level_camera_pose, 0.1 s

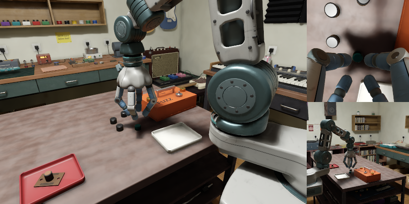R -65 271 535, 0 100 0, 99 0 -12, 37, tips 0 -28 158, 28 0 157, 0 28 158, -28 0 157. Base. Camera 1222, -1 41 91, 100 3 0
R484568384500600500599500488037t500500500i500500500m500500500r500500500 B500500500

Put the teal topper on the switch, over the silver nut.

R484573384500600500599500488037
